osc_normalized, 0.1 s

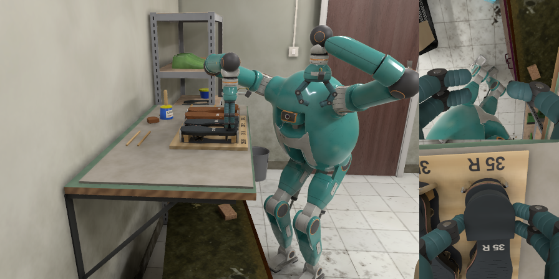R 517 -7 106, 0 0 -100, 67 74 0, 48, tips 0 -32 145, 12 33 146, -12 33 146. L 367 273 199, 0 0 -100, 65 -76 0, 35, tips 0 27 130, 12 -26 131, -12 -26 131. Base. Camera 1344 944 466, -57 -75 -33, -79 61 -1

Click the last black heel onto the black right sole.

[-0.002, 0.000, -0.015, 0.000, 0.000, 0.004, 0.48, 0.000, 0.000, 0.000, 0.000, 0.000, 0.000, 0.000, 0.000, 0.000, 0.000, 0.000, 0.000, 0.000, 0.000, 0.000, 0.44, 0.000, 0.000, 0.000, 0.000, 0.000, 0.000, 0.000, 0.000, 0.000, 0.000, 0.000, 0.000]
